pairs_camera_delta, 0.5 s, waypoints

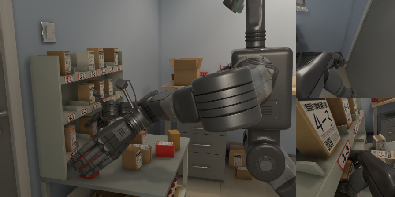R -284 123 1334, -77 54 34, 28 -19 94, 46, tips 16 15 124, 21 75 125, 4 76 125, -13 76 121, -28 72 109. L -164 145 693, -73 59 34, 28 -19 94, 75, tips 15 -2 125, 21 -92 126, 4 -92 125, -13 -92 122, -28 -94 108. Base. Camera 1237, -1 -98 -19

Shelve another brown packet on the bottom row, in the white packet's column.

R: position x=+0 y=+0 z=+0 rotation rx=-0.1 ry=+0.0 rz=-0.1 grip=+4 thumb thumb_x=+0 thumb_y=-3 thumb_z=+0 index index_x=+0 index_y=+2 index_z=+0 middle middle_x=+0 middle_y=+2 middle_z=+0 ring ring_x=+0 ring_y=+3 ring_z=+0 little little_x=+0 little_y=+3 little_z=+0 | L: position x=+0 y=+0 z=+0 grip=-1 thumb thumb_x=+0 thumb_y=+0 thumb_z=+0 index index_x=+0 index_y=+0 index_z=+0 middle middle_x=+0 middle_y=+0 middle_z=+0 ring ring_x=+0 ring_y=+0 ring_z=+0 little little_x=+1 little_y=+0 little_z=+0 | base forward=+0 left=+0 turn_left=+0.0
